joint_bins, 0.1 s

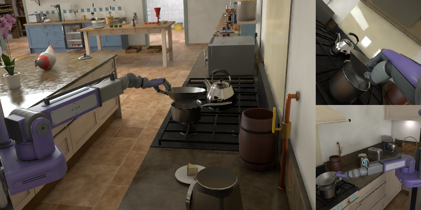R joints -23 91 148 -66 -48 68, 826 176 1092, 52 -27 -81, 77 -25 58, 0, tips 12 42 122, 22 57 121, 6 56 123, -13 58 119, -28 58 108. Torso joints 681. Camera -102 -1290 1661, 47 81 -35, 85 -53 -7

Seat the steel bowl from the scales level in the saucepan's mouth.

128 125 127 122 132 140 0 130 128 128 128 126 127 128 128 128 128 128 128 128 128 128 128
